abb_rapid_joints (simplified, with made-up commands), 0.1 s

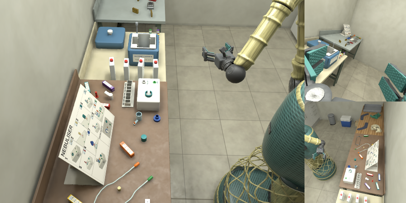R joints 164 14 35 138 85 102 140, 549 -252 393, 48 -87 -14, -87 -49 7, 112. Torso joints 557. Base. Camera 579 877 1192, 17 -64 -75, -96 -28 2
MoveAbsJ [163.8,14.2,35.3,138.1,84.8,102.2,140.1], v10, fine, tool0;
g_MoveTo 111.9;
Set_torso [557.3];
Set_base [0.0,0.0,0.0];

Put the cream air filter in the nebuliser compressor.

! wait
